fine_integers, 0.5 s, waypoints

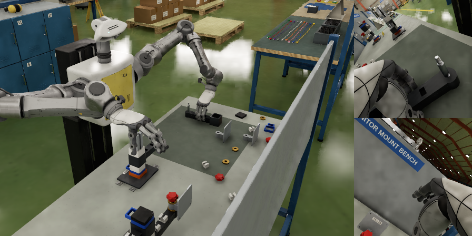R 586 -408 345, 45 -6 -89, 89 1 45, 104, tips 9 -10 133, 25 112 135, 6 113 135, -11 113 131. L 385 377 27, 0 0 -100, -3 100 0, 46, tips 14 -20 134, 25 -81 136, 6 -82 136, -11 -83 131. Base. Camera 1091 -1094 940, -44 75 -50, 86 51 1
58594,-40762,34538,19457,19353,4004,10370,875,-1005,13305,2488,11231,13490,650,11274,13532,-1137,11319,13131,38462,37674,2706,-542,31381,28,4556,1352,-1968,13384,2453,-8121,13593,615,-8167,13567,-1126,-8255,13143,0,0,0

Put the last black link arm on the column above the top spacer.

58592,-40777,34531,19459,19353,4007,10370,877,-993,13308,2491,11222,13493,654,11266,13535,-1140,11305,13136,38437,37672,2722,-539,31377,35,3227,1490,-2600,13388,2452,-7288,13517,612,-7420,13494,-1124,-7428,13143,37,43,-7
